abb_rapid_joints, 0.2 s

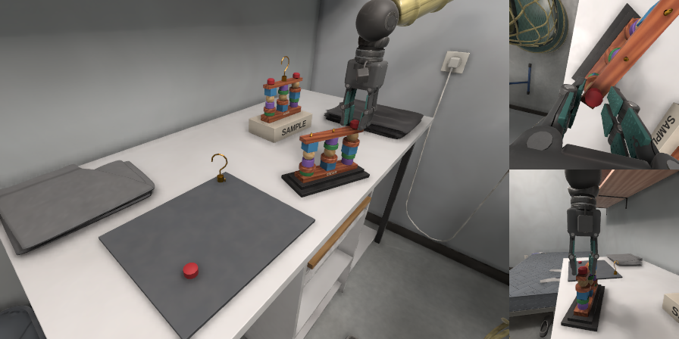R joints 138 62 36 128 -79 -71 -23, 559 -323 947, -1 0 -100, 97 -23 -1, 37. Torso joints 611. Camera 457 412 1204, 41 -75 -52, -87 -49 1
MoveAbsJ [137.7,62.3,36.5,128.5,-78.9,-70.9,-22.7], vmax, fine, tool0;
g_MoveTo 36.9;
Set_torso [610.9];

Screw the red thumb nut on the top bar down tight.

MoveAbsJ [136.8,63.0,37.8,128.4,-79.0,-71.5,-49.2], vmax, fine, tool0;
